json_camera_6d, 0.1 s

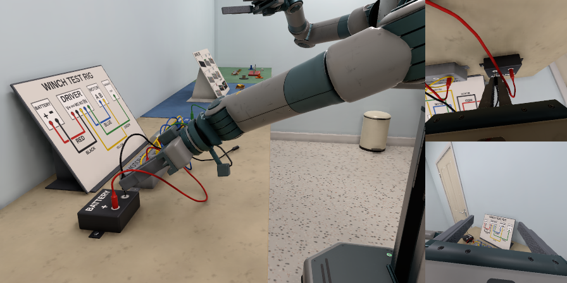R 79 -479 1162, -87 23 -45, -46 -3 89, 128. L -180 85 714, -81 51 29, -14 32 -94, 11. Camera 1187, 0 -95 -32
{"right": {"position": [0.079, -0.479, 1.162], "rotation": [-0.190, -0.973, -0.134, -0.464, -0.032, 0.885], "gripper": 0.128}, "left": {"position": [-0.180, 0.085, 0.714], "rotation": [0.570, 0.799, 0.193, -0.137, 0.324, -0.936], "gripper": 0.011}}

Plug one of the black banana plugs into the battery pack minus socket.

{"right": {"position": [0.078, -0.479, 1.162], "rotation": [-0.189, -0.973, -0.134, -0.464, -0.032, 0.885], "gripper": 0.128}, "left": {"position": [-0.180, 0.100, 0.719], "rotation": [0.570, 0.799, 0.193, -0.137, 0.324, -0.936], "gripper": 0.000}}
